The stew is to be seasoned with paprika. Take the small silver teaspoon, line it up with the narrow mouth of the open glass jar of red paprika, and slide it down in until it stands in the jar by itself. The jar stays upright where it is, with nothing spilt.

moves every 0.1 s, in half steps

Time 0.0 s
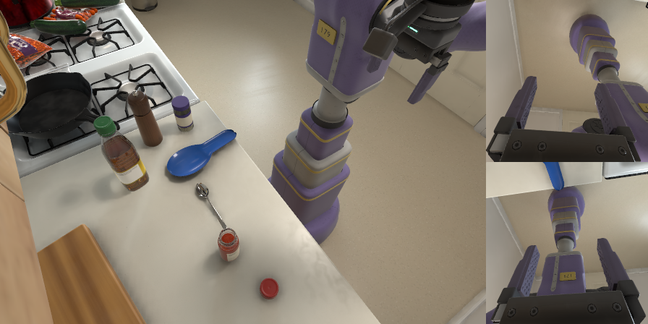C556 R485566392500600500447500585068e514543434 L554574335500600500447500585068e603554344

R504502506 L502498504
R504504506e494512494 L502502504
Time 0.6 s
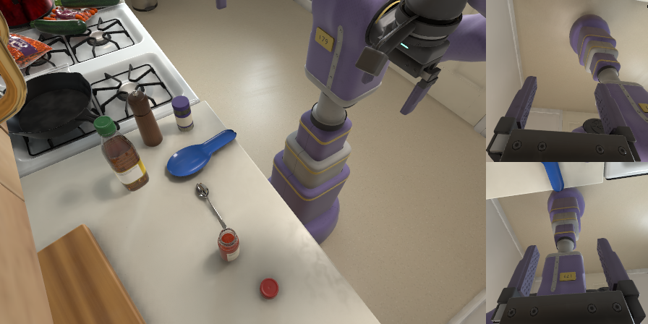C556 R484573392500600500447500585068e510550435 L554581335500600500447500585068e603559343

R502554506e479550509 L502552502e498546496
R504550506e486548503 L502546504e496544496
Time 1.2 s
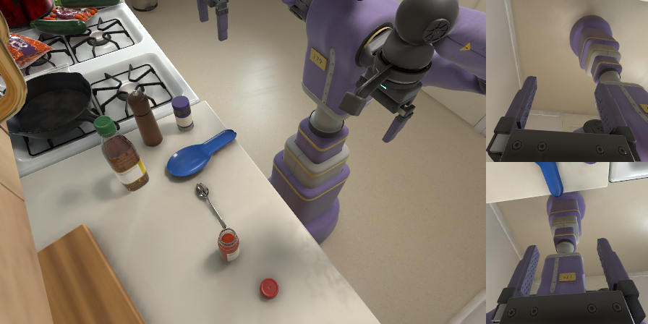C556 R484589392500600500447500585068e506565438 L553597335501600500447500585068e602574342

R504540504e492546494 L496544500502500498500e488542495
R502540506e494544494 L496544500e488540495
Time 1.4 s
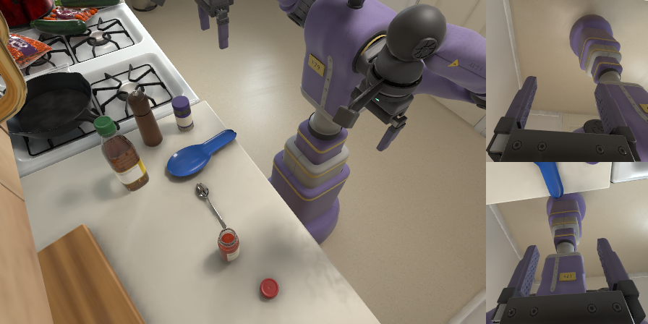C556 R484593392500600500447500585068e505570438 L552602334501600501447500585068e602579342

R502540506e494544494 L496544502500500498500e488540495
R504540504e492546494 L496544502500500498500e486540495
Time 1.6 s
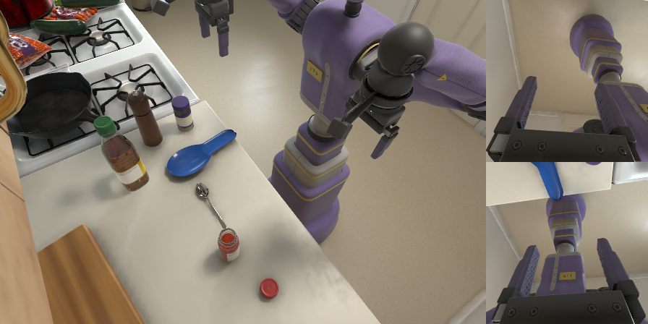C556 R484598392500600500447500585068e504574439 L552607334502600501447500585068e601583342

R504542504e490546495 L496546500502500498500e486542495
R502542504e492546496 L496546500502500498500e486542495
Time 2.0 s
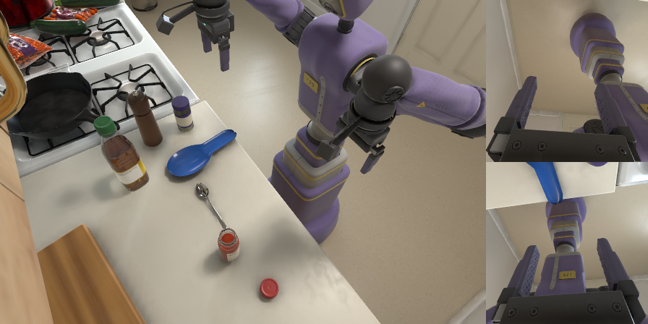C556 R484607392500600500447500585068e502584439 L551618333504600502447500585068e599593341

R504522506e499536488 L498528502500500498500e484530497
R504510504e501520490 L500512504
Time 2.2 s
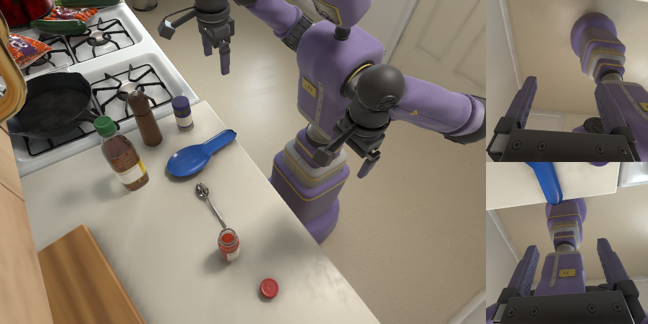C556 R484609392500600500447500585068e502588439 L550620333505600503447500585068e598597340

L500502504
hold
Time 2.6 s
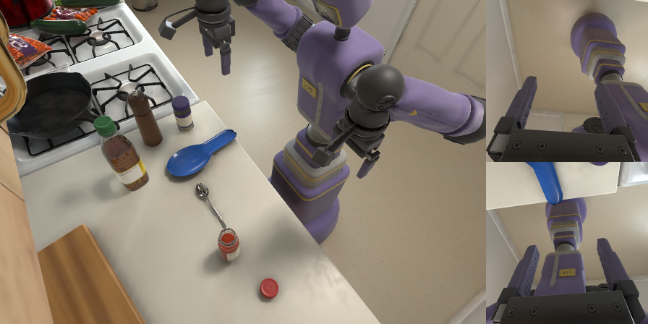C556 R485609392500600500447500585068e502588439 L550620333504600502447500585068e598597340

L486504507500494500475
L465506510500486502500e466496494
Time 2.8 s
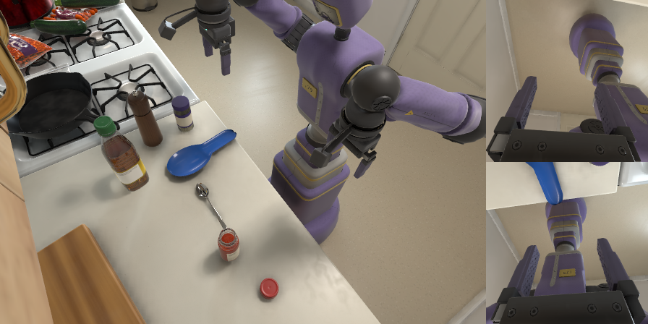C556 R485609392500600500447500585068e502588439 L548621334504600503444500583067e597597340

L439510514500476502500e446496493
L419516519500468504500
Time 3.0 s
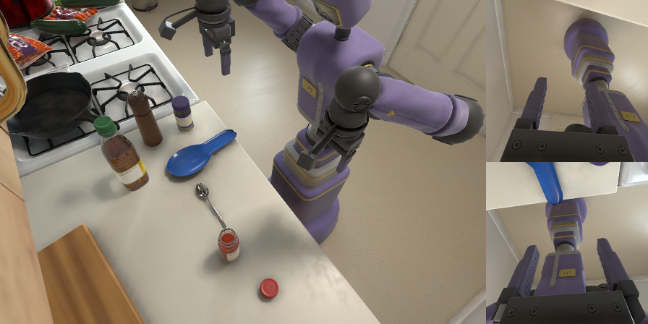C556 R485609392500600500447500585068e502588439 L540622335503600503436500577043e592596340

L413520521500466504500
L415520521500464504500
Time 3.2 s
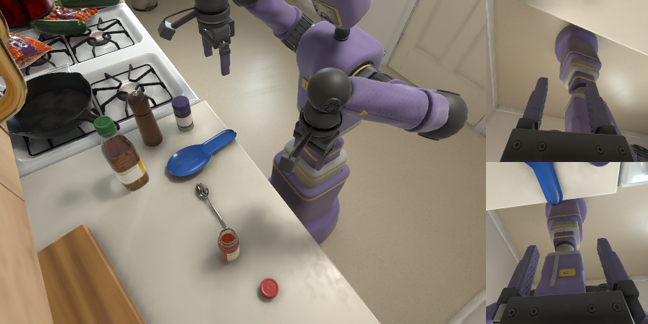C556 R484609392500600500447500585068e502588439 L530625337502600503426499567043e585594341

L419520519500464506500
L421520517500464506500
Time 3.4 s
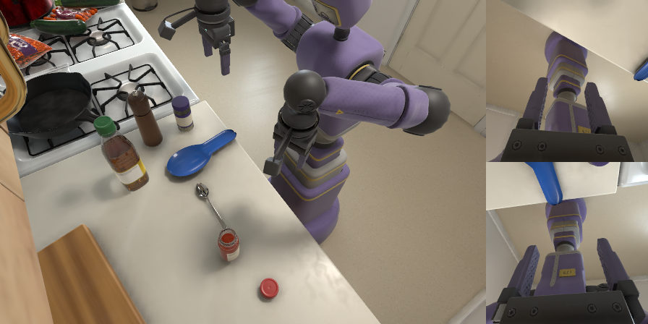C556 R485609392500600500447500585068e502588439 L521627339500600503418498557043e578593342

L425522515498464506500
L429522514498464506500
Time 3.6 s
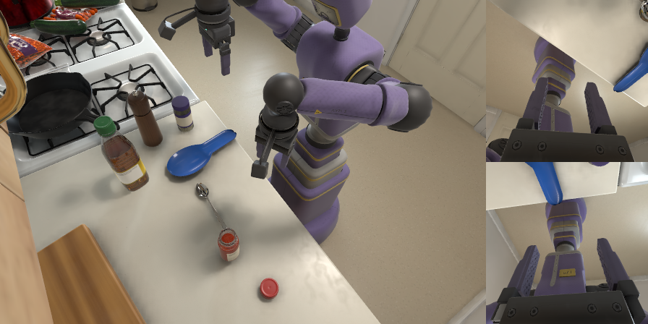C556 R485609392500600500447500585068e503588439 L513629340498600503411497545043e571593344

L433522512500464506500
L437524512500464506500
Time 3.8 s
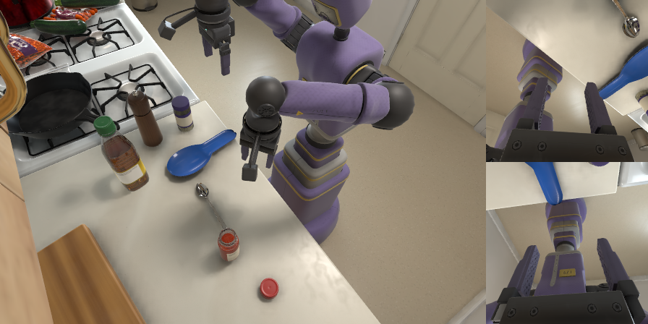C556 R485609392500600500447500585068e503588439 L505632341496600503405496532043e564593346

L441524510498464506500
L443524509498464504500
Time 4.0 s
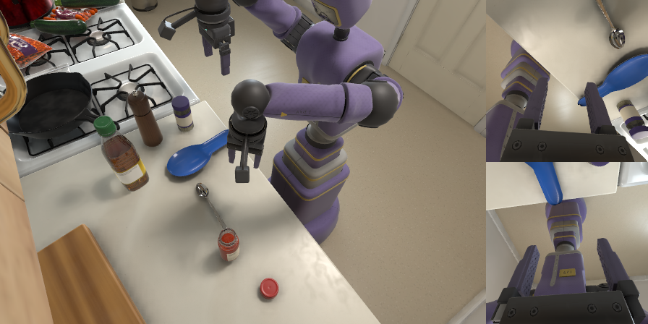C556 R485609392500600500447500585068e503588439 L498635342495600501402494519043e558595348

L447526507500462504500
L451526507498462506500
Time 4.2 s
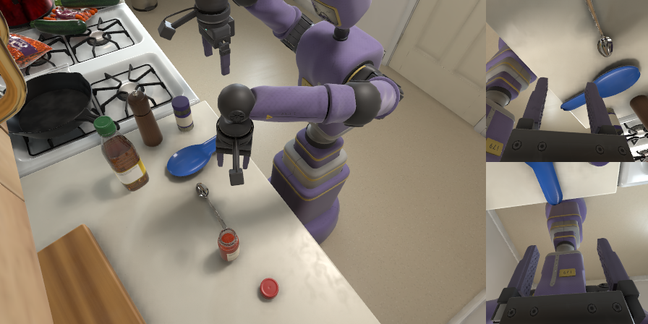C556 R484609392500600500447500585068e503588439 L492638342493600501400493504043e553597350

L456526505498464506500
L460528504498464506500e455536515
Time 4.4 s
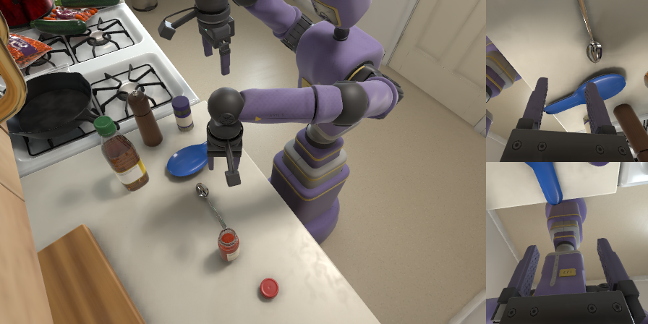C556 R485609392500600500447500585068e503588439 L487641343492600499401492491043e548599352

L464528502498464506500
L468530500500464504500
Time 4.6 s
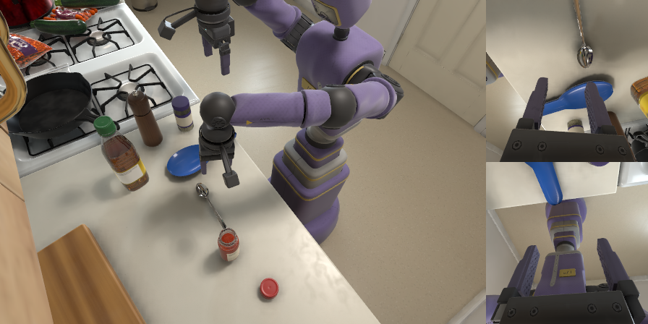C556 R484609392500600500447500585068e502588439 L483644343491600497403490477043e544602354

L474530500500464504500
L478530501498464506500
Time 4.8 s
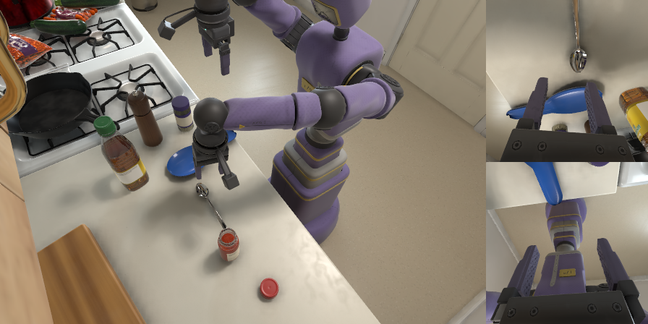C556 R484609392500600500447500585068e502588439 L479648342490599496407489464043e541605356

L482528499498466504500
L486526497500472504500
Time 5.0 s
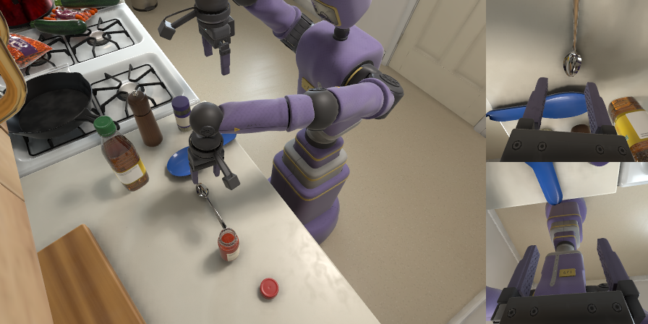C556 R485609392500600500447500585068e502588439 L477651342489599494413488453043e538608357

L492522500500482504500
L498518500498490502500
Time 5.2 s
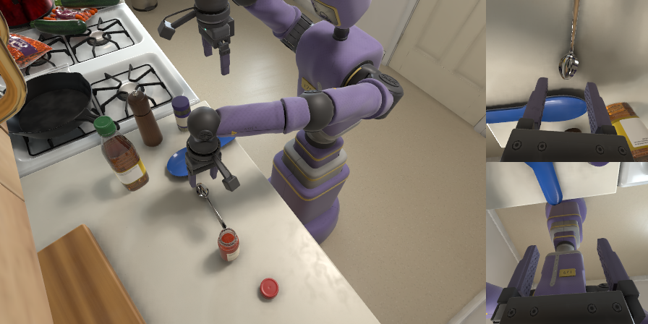C556 R484609392500600500447500585068e502588439 L475653341488599494416487448043e536610358

hold
L506502504500500500500
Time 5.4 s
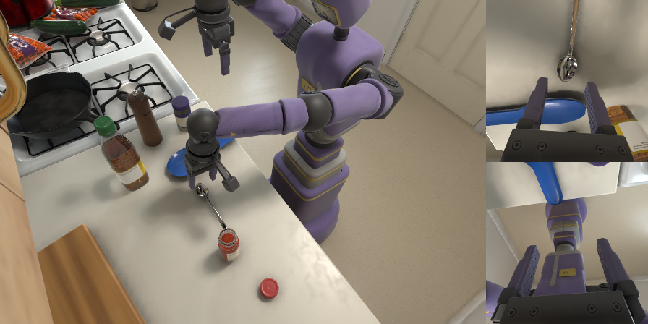C556 R484609392500600500447500585068e502588439 L475654341489599493416487447043e536611359

hold
hold
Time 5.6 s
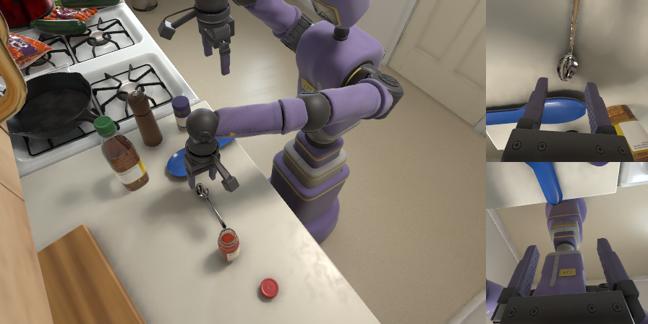C556 R484609392500600500447500585068e502588439 L475654341489599493416487447043e535612359

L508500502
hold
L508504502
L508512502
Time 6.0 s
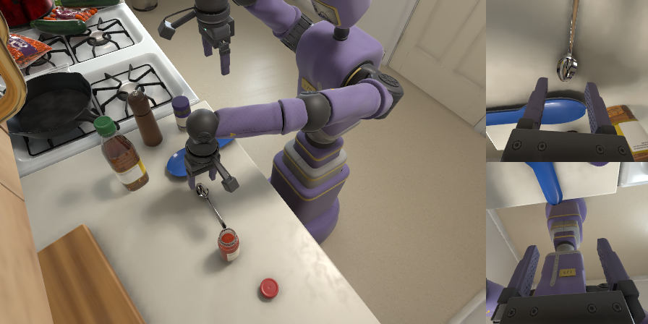C556 R484609392500600500447500585068e502588439 L475655341489599493416487447043e535612359

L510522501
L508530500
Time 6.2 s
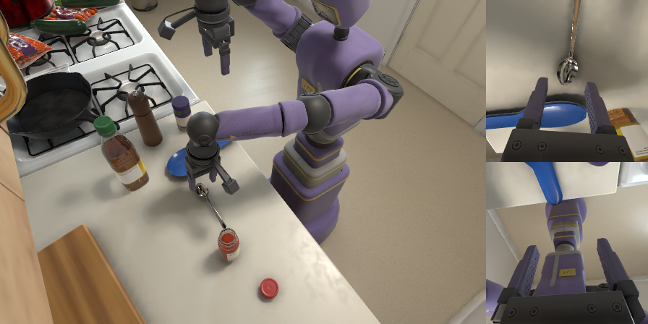C556 R484609392500600500447500585068e502588439 L475657341489599493416487447043e536612358

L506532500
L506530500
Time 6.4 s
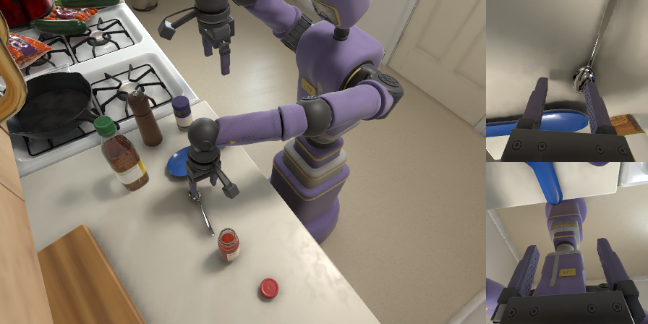C556 R484609392500600500447500585068e502588439 L475661341489599493416487447043e536614357

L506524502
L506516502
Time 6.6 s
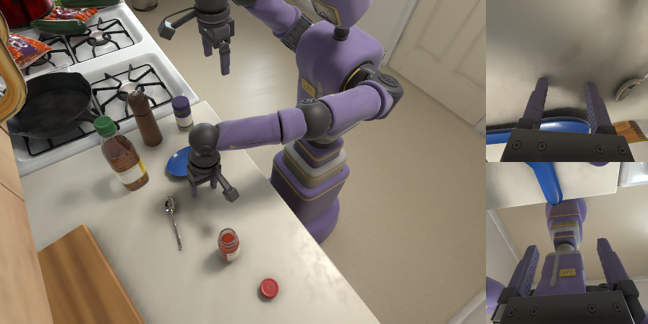C556 R484609392500600500447500585068e502588439 L475664340489599493416487447043e536615357

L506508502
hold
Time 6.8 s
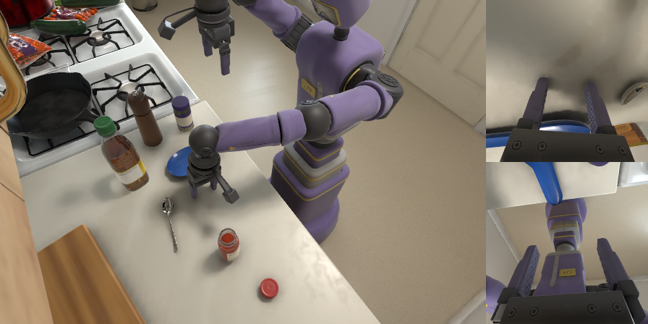C556 R485609392500600500447500585068e502588439 L475664340489599493416487447043e536616356

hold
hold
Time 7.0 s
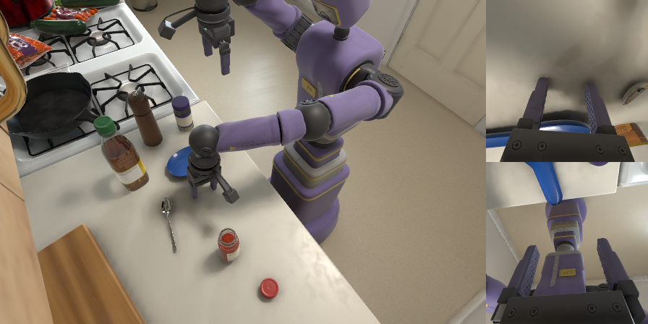C556 R484609392500600500447500585068e502588439 L475664340489599493416487447043e536616357

L502492502498502506500
L496482500493504512500
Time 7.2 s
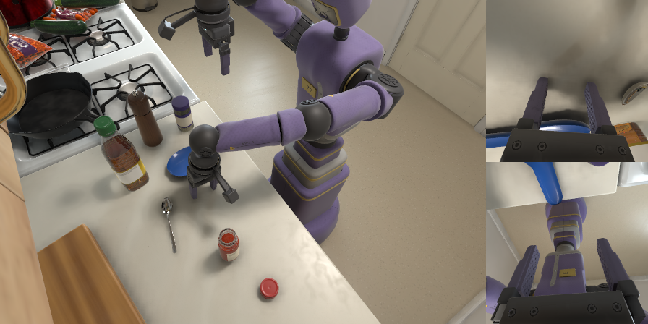C556 R484609392500600500447500585068e502588439 L475664340487599493416485448043e536615356

L480468493491506519500
L465462484488508527500
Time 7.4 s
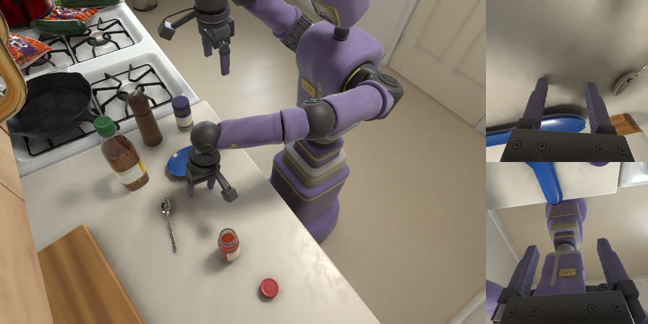C556 R484609392500600500447500585068e502588439 L472661339481598490416478450043e537613355

L459468481486510531500
L459476483486510531500
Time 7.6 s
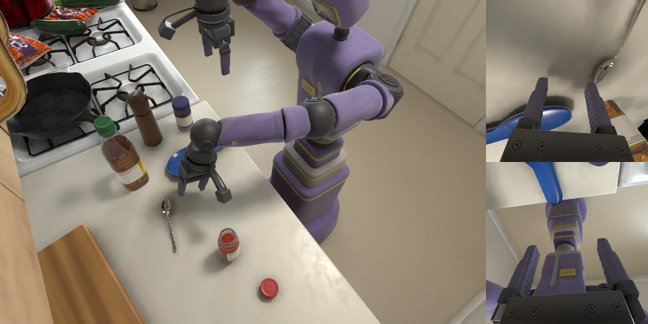C556 R484609392500600500447500585068e502588439 L467657337469594486418466455043e538613355

L459482483486510531500
L461488484486510531500
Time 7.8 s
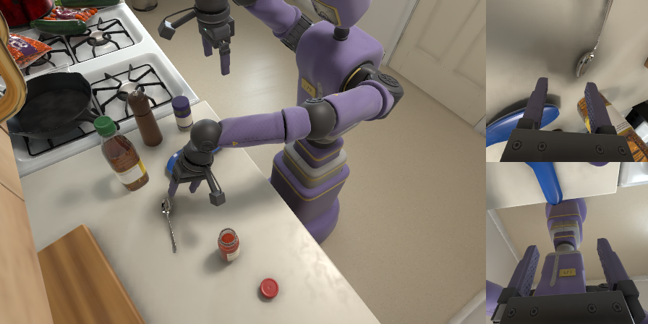C556 R484609392500600500447500585068e502588439 L462655335458589483421455460043e538613355

L463490484486510531500
L463494484486510531500
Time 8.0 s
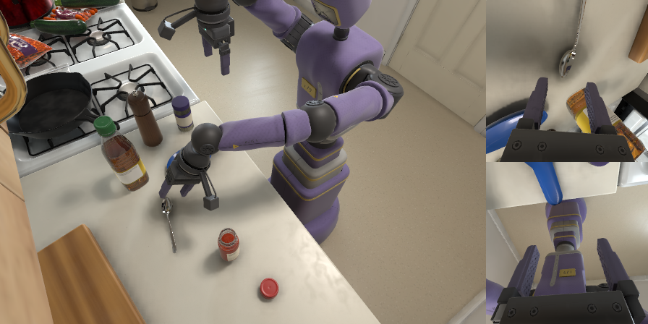C556 R484609392500600500447500585068e502588439 L457654332447583480425444465043e538614354

L465498484486510531500
L467500484486510531500
